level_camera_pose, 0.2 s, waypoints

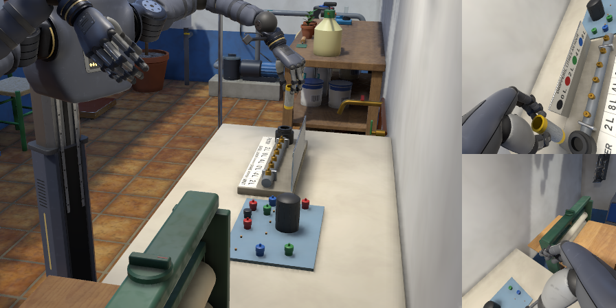R -179 247 1139, 71 67 23, 21 11 -97, 96, tips 15 -12 123, 21 106 124, 4 106 125, -13 107 122, -28 104 102. L 192 480 1804, 11 99 8, -65 1 76, 23, tips 16 -28 125, 24 -65 125, 7 -66 125, -10 -43 56, -22 -42 51. Base. Camera 696, 0 36 93, 100 -1 0
R455562535571567523521511403096t500500500i500500500m500500500r500500500l500500500 L548620701511599508435501576023t500500500i500500500m500500500r500500500l500500500 B500500500

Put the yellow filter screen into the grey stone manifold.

R455562534 L547632703510599509437500577009t501489498i499505499m500505498r500501500
